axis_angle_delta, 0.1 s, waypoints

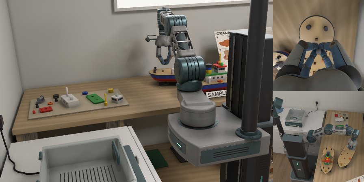R -31 -646 133, -1 2 -100, -89 -46 -1, 10, tips 0 -14 157, 14 0 157, 0 15 157, -15 0 157. Base. Camera 548 1013 557, -22 -92 -32, -97 25 -4

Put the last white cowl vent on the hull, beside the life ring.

position: -0.4 -0.3 0.7; rotation: 0.50 0.75 0.43 0.9; gripper: 0.0; thumb: 0.0 0.7 -0.3; index: -1.2 0.1 -0.7; middle: 0.0 -1.2 -0.5; ring: 1.0 0.1 -0.5
base: 0.0 0.0 0.0
